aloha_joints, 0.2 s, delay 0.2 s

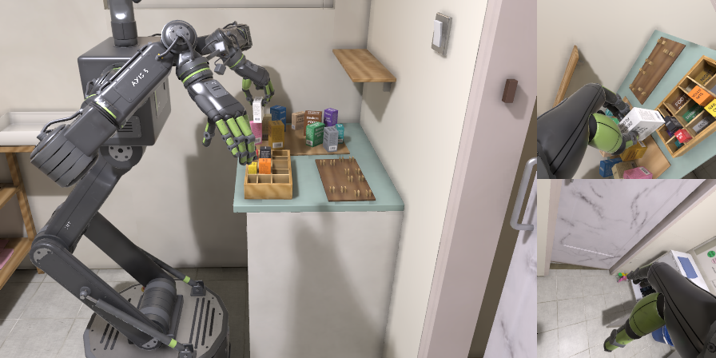R joints 142 95 -101 130 76 -111 61, 318 -444 343, -1 0 -100, 79 -62 0, 96, tips 15 -12 123, 21 106 124, 4 106 125, -13 107 122, -28 104 102. L joints 94 38 -78 139 63 -112 77, 374 140 256, 5 32 -95, -99 15 -1, 21, tips 16 -29 124, 21 -64 126, 4 -64 125, -10 -40 66, -21 -39 59. Torso joints 404. Base. Camera 384 -1304 708, 1 89 -45, 100 -2 0
[1.641, 0.656, -1.364, 2.418, 1.102, -1.963, 1.340, 0.21, 0.016, -0.029, 0.124, 0.021, -0.064, 0.126, 0.004, -0.064, 0.125, -0.010, -0.040, 0.066, -0.021, -0.039, 0.059, 2.476, 1.664, -1.765, 2.261, 1.321, -1.937, 1.073, 1.00, 0.015, -0.012, 0.123, 0.021, 0.106, 0.124, 0.004, 0.106, 0.125, -0.013, 0.107, 0.122, -0.028, 0.104, 0.102, 0.404, 0.000, 0.000, 0.000]

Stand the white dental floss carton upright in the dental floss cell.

[1.689, 0.473, -1.798, 2.394, 0.950, -1.817, 1.714, 0.06, 0.017, -0.045, 0.119, 0.020, -0.056, 0.123, 0.004, -0.057, 0.123, -0.010, -0.040, 0.066, -0.021, -0.039, 0.059, 2.473, 1.669, -1.768, 2.266, 1.317, -1.932, 1.074, 1.00, 0.015, -0.012, 0.123, 0.021, 0.106, 0.124, 0.004, 0.106, 0.125, -0.013, 0.107, 0.122, -0.028, 0.104, 0.102, 0.407, 0.000, 0.000, 0.000]
